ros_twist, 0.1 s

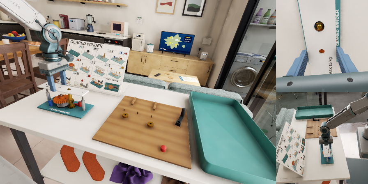R 466 214 113, 0 0 -100, -98 -20 0, 56. Camera 100 -329 406, 82 33 -46, 42 -90 10

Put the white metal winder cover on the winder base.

twist: {linear: {x: 0.001, y: 0.003, z: -0.023}, angular: {x: 0.00, y: 0.00, z: 0.00}}
gripper: {position: 0.044}
